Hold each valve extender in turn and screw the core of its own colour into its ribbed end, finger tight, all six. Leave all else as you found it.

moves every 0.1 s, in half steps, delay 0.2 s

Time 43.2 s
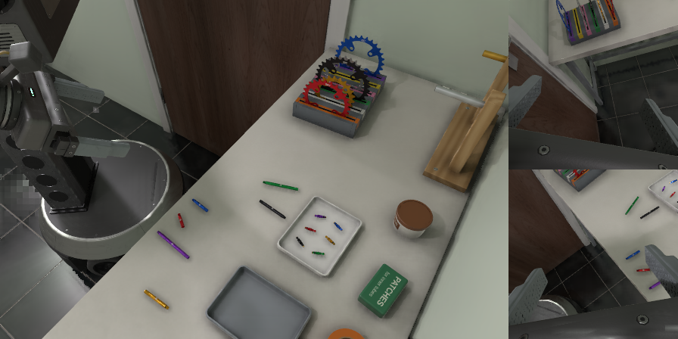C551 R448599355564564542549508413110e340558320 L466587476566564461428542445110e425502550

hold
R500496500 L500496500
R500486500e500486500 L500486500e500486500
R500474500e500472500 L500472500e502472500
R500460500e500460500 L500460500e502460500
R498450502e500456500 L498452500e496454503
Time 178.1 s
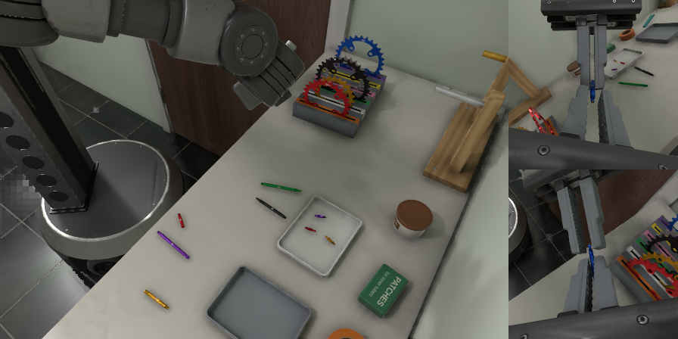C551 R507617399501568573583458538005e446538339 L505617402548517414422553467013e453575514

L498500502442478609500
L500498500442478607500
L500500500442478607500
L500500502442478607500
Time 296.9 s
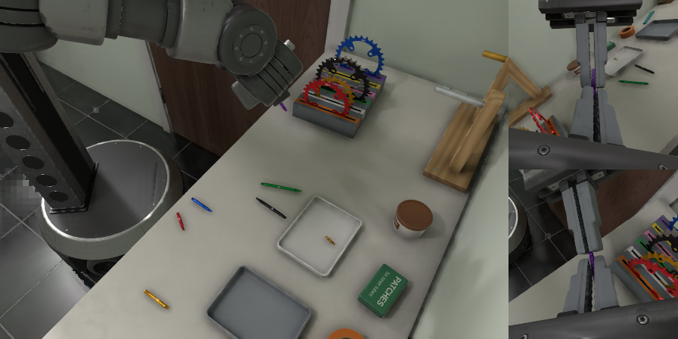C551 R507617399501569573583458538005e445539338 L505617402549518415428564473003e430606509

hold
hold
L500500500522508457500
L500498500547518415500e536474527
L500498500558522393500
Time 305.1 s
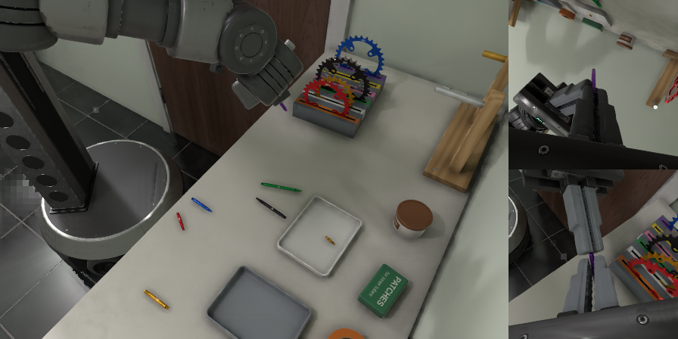C551 R507617399501569573583458538005e445539338 L505617402548516414588496548003e451581516

L500500500558522393500e510472486
L500498500558522393500e504490497
L498500500558522391500e500498500
L498500500556520393500e500498498
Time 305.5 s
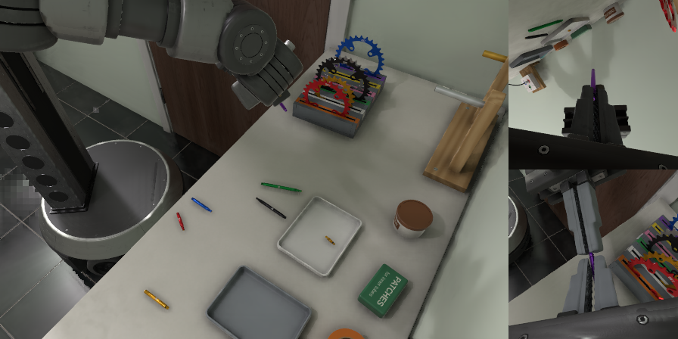C551 R507617398501569573583458538005e445539338 L505617402547517414558420516003e453574513

L500500500558520393500e500500500
L500500500560522393500e501502504
L500500500558522393500e500500502
L498500500558522393500e500502500
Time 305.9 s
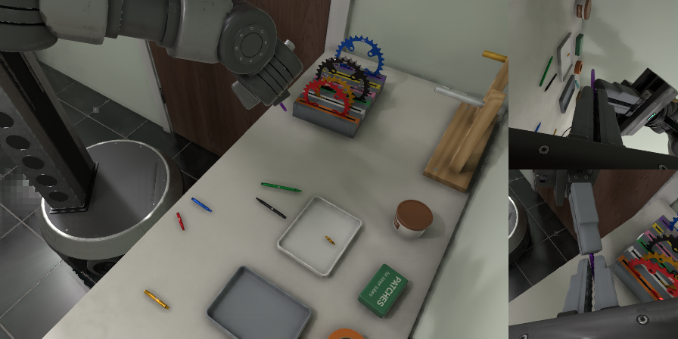C551 R507617399501569573583458538005e445539338 L505617402548518414485405472003e453574513

L500500500560522389500e500498498
L500500500558522391500e500498498
L500500500558522391500e500502498
L500500500558522393500e500502500
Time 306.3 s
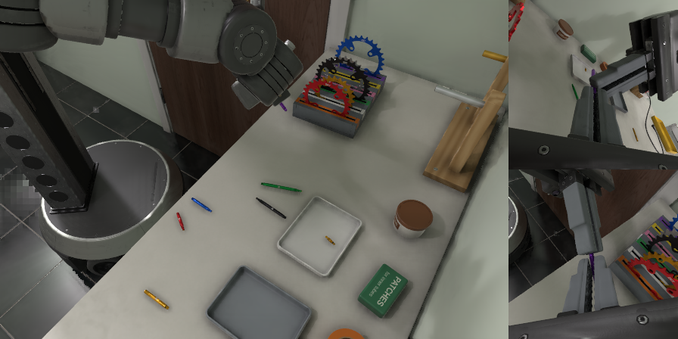C551 R507617399501569573583458538005e445539338 L505617402548518414423462449003e453573513

L500500500558522393500e498502500
L500500500555520400510e500498498
L500500500535512435500
L500500500515506474500
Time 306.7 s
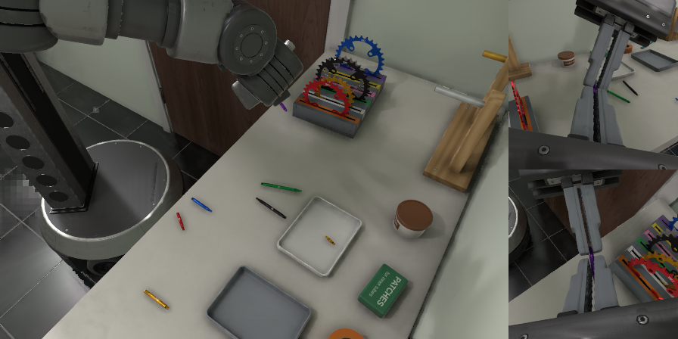C551 R507617399501569573583458538005e445539338 L505617402548518414416536460003e453574513

hold
L498500500500500500500
hold
hold
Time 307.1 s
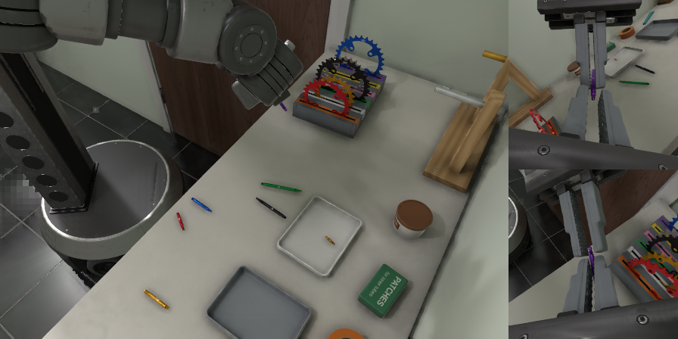C551 R507617399501568573583458538005e445539338 L506617402548518414429565473013e454573512

hold
L500500500476492544500
L500500500453482587500
L500500502442478607500
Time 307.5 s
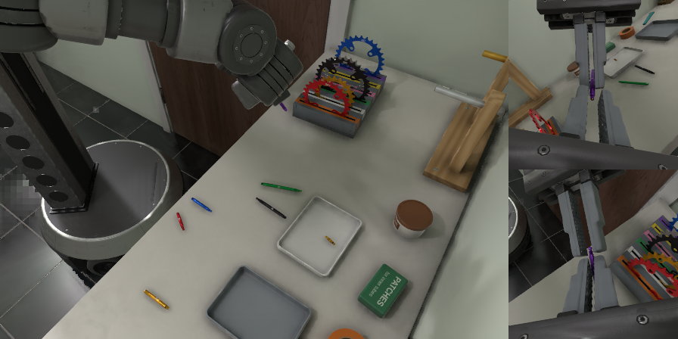C551 R507617399501568573583458538005e445539338 L505617401548518414427563472013e454573512

L500498502440478607500
L500500502442478607500
L498498500442480607500
L500498500442478607500
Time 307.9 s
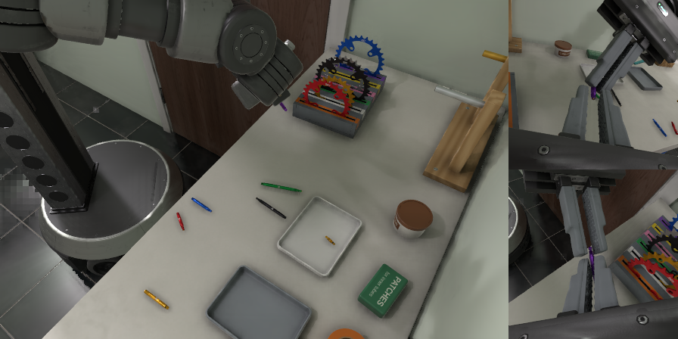C551 R507617399501568573583458538005e445539338 L505617401548518414419471449013e448586517

L500500502442478607500
L500500500442478607500
L500500500442480607500
L500498500442478607500
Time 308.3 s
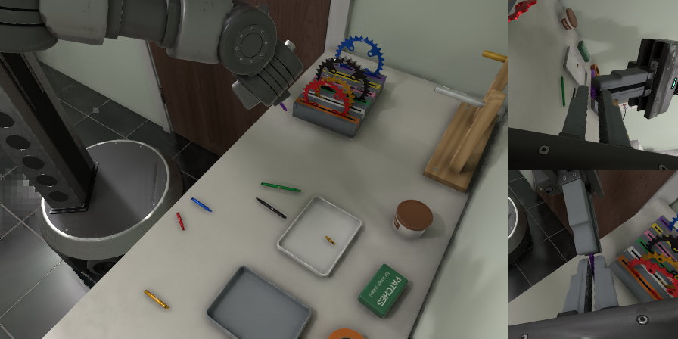C551 R507617399501568573583458538005e445539338 L505617402548518414476408468013e441596516

L500498500442478607500
L500498500442478607500
L500500500442478607500e468522476
L498500500442478607500e486508490
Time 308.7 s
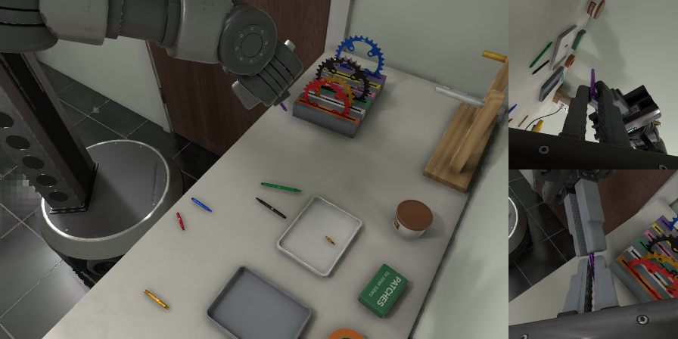C551 R507617399501568573583458538005e445539338 L505617402548517414543410505013e435602512

L500498500442480605500e498500498
L500500502440478607500e500500502
L500500502442478607500e500500502
L500498500440478609500e500500500
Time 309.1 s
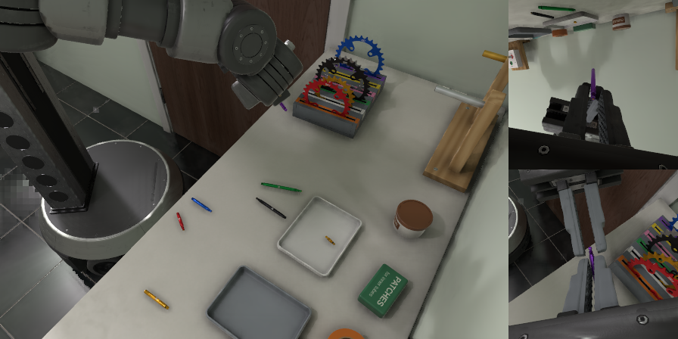C551 R507617399501568573583458538005e445539338 L505617402548517414587474543013e431605509

L500498500440480609500e500500500
L498500500442480607500e500502500
L500500500440478609500e500500500
L500500500442478607500e502498502
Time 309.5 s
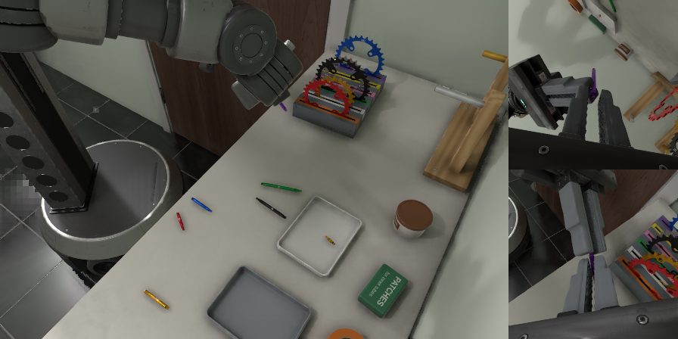C551 R506617399501568573583458538005e445539338 L505617402548517414565559548013e431605509

L500500500442478607500e502498500
L500500502440478609500e500500500
L498500500440478609500e498500500
L498500500442480607500e500500500
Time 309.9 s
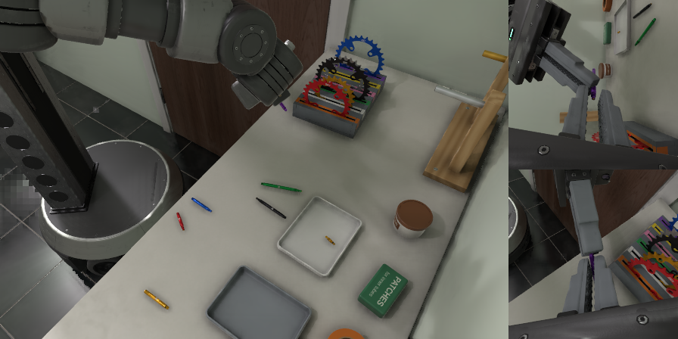C551 R507617399501568573583458538005e445539338 L505617402549517415485598511013e431605509

L500500500445480600487e502500502
L500500502465486565500
L500500502485494526500
hold
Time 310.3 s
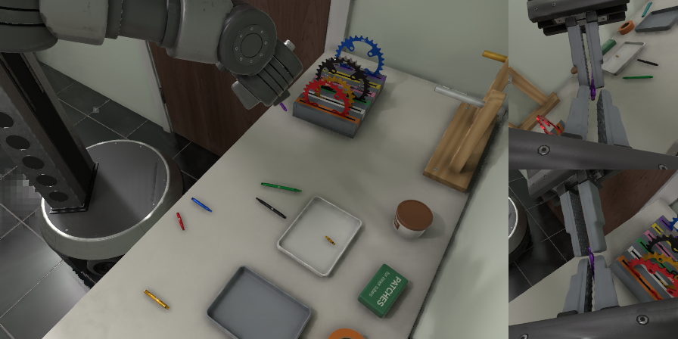C551 R507617399501568573583458538005e445539338 L505617402549518415430566474004e431605509

hold
L500500500500500500500
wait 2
R500498500500500500510
R500498500500500500508
hold
